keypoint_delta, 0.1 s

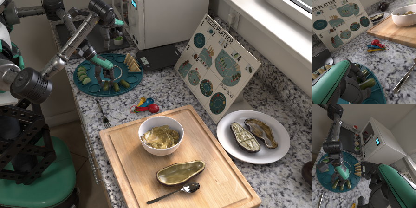R -178 683 1087, 0 100 0, 12 0 99, 29, tips 16 16 107, 16 78 108, 6 43 75, -10 41 66, -21 39 59. L -224 931 1150, 1 95 -30, -100 0 -4, 9, tips 16 -30 124, 15 -62 125, 7 -45 63, -10 -43 56, -22 -42 51. Base. Camera 973, 0 67 74, 100 0 0

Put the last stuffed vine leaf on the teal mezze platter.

R500500500500500504499500495t500501500m500500500r500500499l500500500 L501509499507501503490501502t501489497i501510497m500501501r500500500l501501501 B500500500
